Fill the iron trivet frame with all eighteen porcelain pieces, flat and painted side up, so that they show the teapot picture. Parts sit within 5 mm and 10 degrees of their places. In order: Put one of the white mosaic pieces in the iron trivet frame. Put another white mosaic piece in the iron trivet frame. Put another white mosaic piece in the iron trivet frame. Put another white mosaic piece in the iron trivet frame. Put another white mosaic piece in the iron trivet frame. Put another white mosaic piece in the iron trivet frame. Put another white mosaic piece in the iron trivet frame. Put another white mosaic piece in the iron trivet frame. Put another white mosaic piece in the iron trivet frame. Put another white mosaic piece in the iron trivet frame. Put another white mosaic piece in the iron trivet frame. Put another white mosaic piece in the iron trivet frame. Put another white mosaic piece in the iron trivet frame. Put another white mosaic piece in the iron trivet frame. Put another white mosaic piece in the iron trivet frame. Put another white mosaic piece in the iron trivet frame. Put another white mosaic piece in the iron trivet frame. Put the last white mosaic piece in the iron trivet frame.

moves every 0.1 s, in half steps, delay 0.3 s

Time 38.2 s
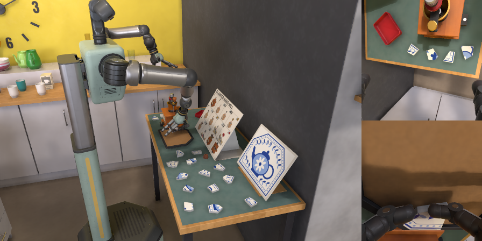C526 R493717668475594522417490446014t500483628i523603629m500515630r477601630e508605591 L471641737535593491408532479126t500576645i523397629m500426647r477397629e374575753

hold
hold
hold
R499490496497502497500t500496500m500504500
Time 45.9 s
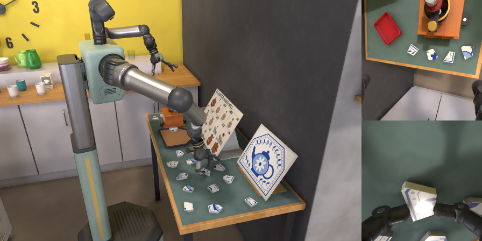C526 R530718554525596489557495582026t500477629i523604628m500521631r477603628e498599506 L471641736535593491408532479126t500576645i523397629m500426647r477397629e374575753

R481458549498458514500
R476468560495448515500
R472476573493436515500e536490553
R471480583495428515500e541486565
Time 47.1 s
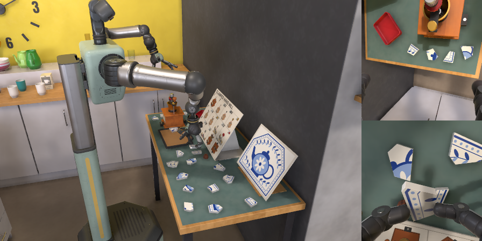C526 R517703598503600500442502582026t500477629i523604628m500521631r477603628e512592533 L471641736535593491408532479126t500576645i523397629m500426647r477397629e374575753

R477498597510426507500
R477500596512428508500e501496586
R476502595513426506500
R477502596513426504500
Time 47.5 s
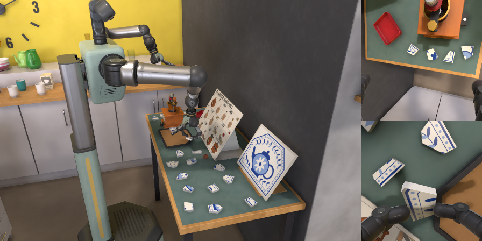C526 R513703618496600504410495544026t500477629i523604628m500521631r477603628e516592553 L471641737535593491408532479126t500576645i523397629m500426647r477397629e374575753

R475506597516426503500
R475508597518426503500
R476510593518426503500
R477512591520428502500
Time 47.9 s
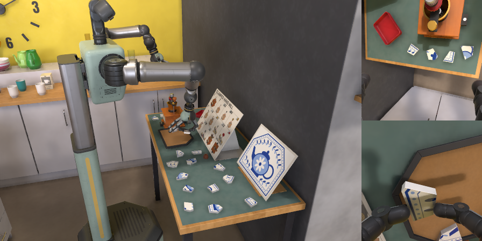C526 R507704642487599509402489482026t500477629i523604628m500521631r477603628e515591571 L471641737535593491408532479126t500576645i523397629m500426647r477397629e374575753

R479518577520440502500
R483520562520452504500
R491522537515468507500
R495518515511484505500
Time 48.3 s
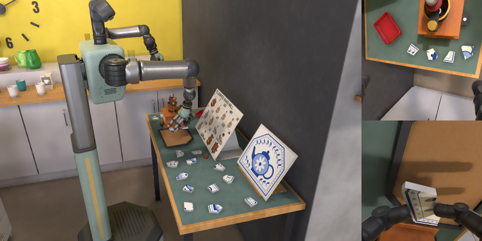C526 R502707663479597513426493433026t500477629i523604628m500521631r477603628e510593590 L471641737535593491408532479126t500576645i523397629m500426647r477397629e374575753

R499510504
R499502498502500501500
hold
hold
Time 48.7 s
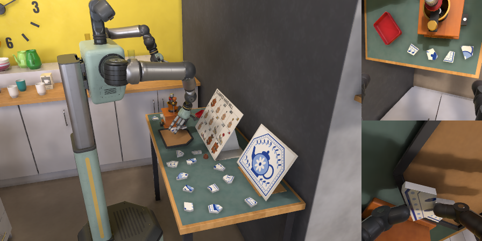C526 R500711671473595517442498418026t500477629i523604628m500521631r477603628e506598598 L471641737535593491408532479126t500576645i523397629m500426647r477397629e374575753

hold
hold
hold
R499498496
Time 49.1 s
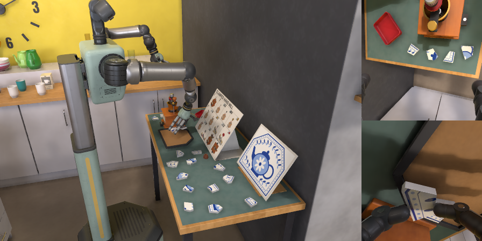C526 R500711671472595517442498418026t500477629i523604628m500521631r477603628e506598598 L471641737535593491408532479126t500576645i523397629m500426647r477397629e374575753

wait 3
R499490498
R499484498
hold
R497496497499500502500
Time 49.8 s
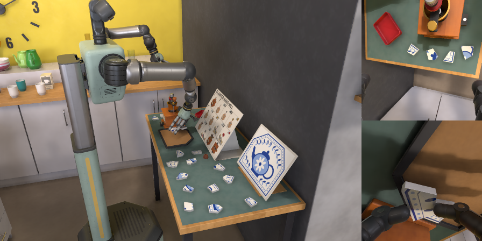C526 R500712671473595517442498418026t500477629i523604628m500521631r477603628e506598597 L471641737535593491408532479126t500576645i523397629m500426647r477397629e374575753

R499504498
R499510498
R499508498
hold
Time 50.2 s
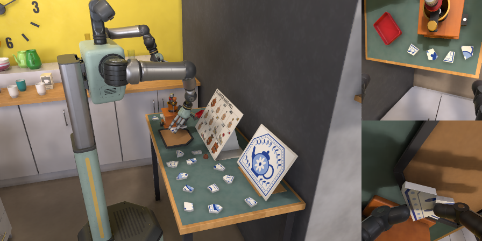C526 R500710671472594517442498418026t500477629i523604628m500521631r477603628e507597597 L471641737535593491408532479126t500576645i523397629m500426647r477397629e374575753

hold
hold
R499502498502500501500
R499508498
R499510498
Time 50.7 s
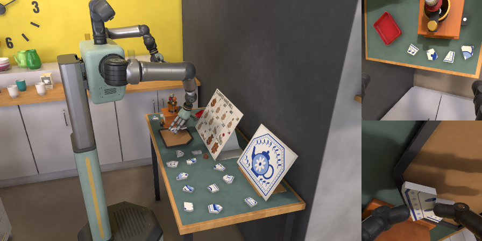C526 R500711671472594517442497418026t500477629i523604628m500521631r477603628e506598598 L471641737535593491408532479126t500576645i523397629m500426647r477397629e374575753

R498510499
R499512498
R497512497
R499510498
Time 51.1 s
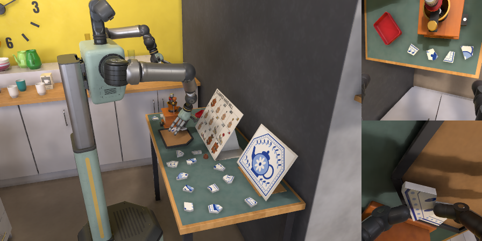C526 R500713671471594517442498418026t500477629i523604628m500521631r477603628e506600598 L471641737535593491408532479126t500576645i523397629m500426647r477397629e374575753

R499508498
R500504500
hold
hold
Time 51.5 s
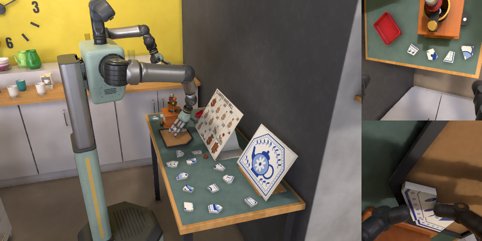C526 R500716671471594517442498418026t500477629i523604628m500521631r477603628e505602598 L471641737535593491408532479126t500576645i523397629m500426647r477397629e374575753

R499498498
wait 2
Rt500505498m500492497
Rt500502499m500497499
Rt500499500m500501500
hold
Rt500498500
Rt500498500m500502500
Rt500498500m500502500r500500501
Ri500499501
Rr500499501
hold
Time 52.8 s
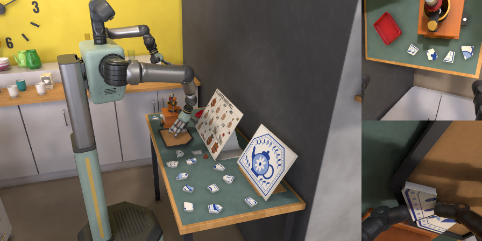C526 R500717671471594517442498418028t500476629i523604628m500522631r477603628e505602599 L471641737535593491408532479126t500576645i523397629m500426647r477397629e374575753

hold
R499490496501500498500t500497500m500503500r500503497e501486504
R498480487499498496500t500494500m500506500r500504496e506476500
R499468460496498493500t500493501m500507500r500504496
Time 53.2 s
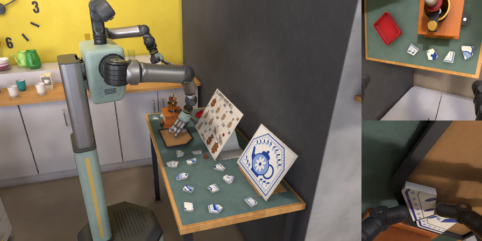C526 R500717671471594517442498418031t500475629i523603629m500524631r477601630e505602599 L471641737535593491408532479126t500576645i523397629m500426647r477397629e374575753

R500464429495498490500t500494500
R501466400497496491500r500504496
R500470377497496491500r500504496
R499478370498496493500t500499500e531474397
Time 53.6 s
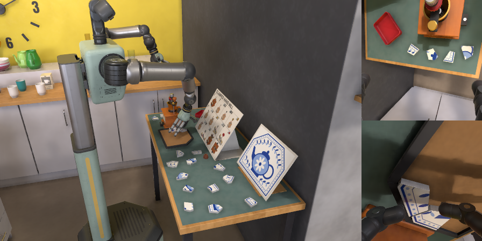C526 R500714669473595516443498418038t500472629i523603629m500527631r477600631e507597596 L471641737535593491408532479126t500576645i523397629m500426647r477397629e374575753

R501484371497494495500e523486394
R502488369495494494500e514500385
R499490370496494493500e504510376
R497494370496492493500e494516375
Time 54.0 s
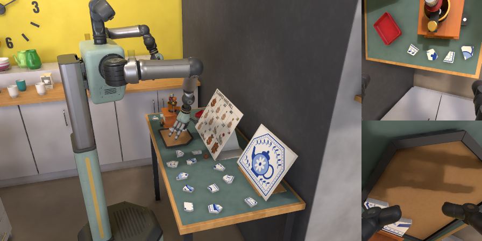C526 R500707647481597513445500417046t500467629i523603629m500531631r477600632e515588576 L471641736535593491408532479126t500576645i523397629m500426647r477397629e374575753

R499498370496492493500e483518376
R501500366496492493500e474508377
R501502366496492493500e462512376
R500502368496492493500e453508379
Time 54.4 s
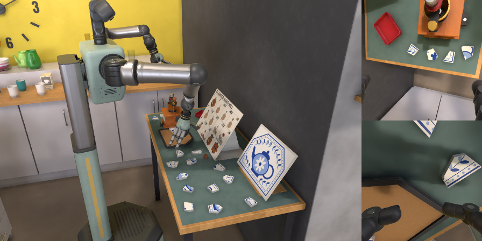C526 R501705615486598510449502414046t500467629i523603629m500531631r477600632e516589549 L471641737535593491408532479126t500576645i523397629m500426647r477397629e373575753

R498504368496492493500e440508380
R499504370496492493500e430506385
R501506366496494493500e418504390
R501506373496494493500e412504403
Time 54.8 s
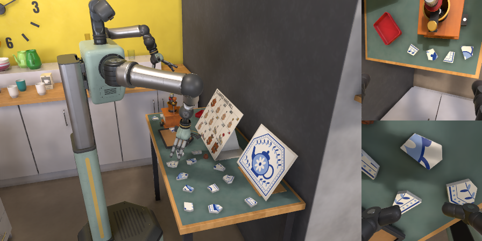C526 R501706586491599507455502411046t500467629i523603629m500531631r477600632e508592521 L471641736535593491408532479126t500576645i523397629m500426647r477397629e374575753

R499506370496492493500
R500508368496492493500
R499508370496492493500
R499508370496492493500
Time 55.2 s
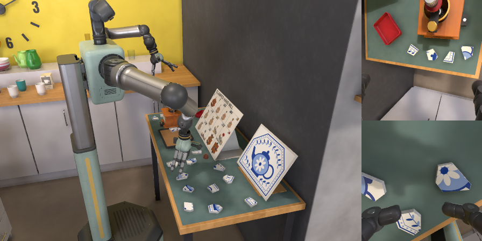C526 R502707558497600504459502409046t500467629i523603629m500531631r477600632e490593496 L471640736535593491408532479126t500576645i523397629m500426647r477397629e374575753

R499508370496494493500
R501510373496494493500
R502512375494492492500e426492474
R500512389494492492500e442498485
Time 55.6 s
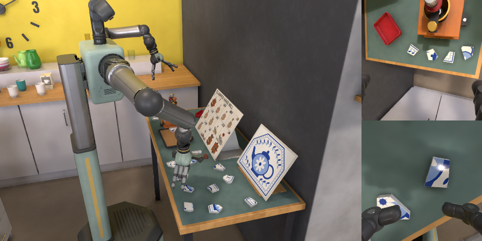C526 R502708533501600501465502406046t500467629i523603629m500531631r477600632e468590480 L471640736535593491408532479126t500576645i523397629m500426647r477397629e374575753

R499514408494494492500e458494487
R498514437494498492500e481492494
R498514464494498492500e496492499
R500506485e502496501
